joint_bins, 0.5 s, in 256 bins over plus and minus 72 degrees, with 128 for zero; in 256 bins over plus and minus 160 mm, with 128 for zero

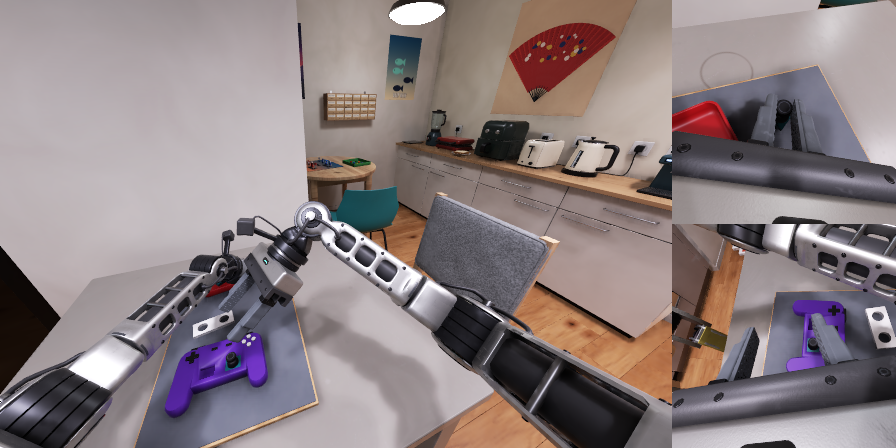R joints 60 5 -51 79 -85 86 -53, 405 121 188, -37 70 -61, 89 45 -2, 60. L joints 53 16 -41 49 -139 36 -2, 728 165 46, 77 -25 -59, -31 -95 0, 17. Torso joints 346. Base. Camera 130 -13 497, 87 -12 -47, -14 -99 0

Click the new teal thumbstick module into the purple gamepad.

128 128 128 128 128 128 128 140 128 129 128 132 127 131 130 0 128 128 128 128
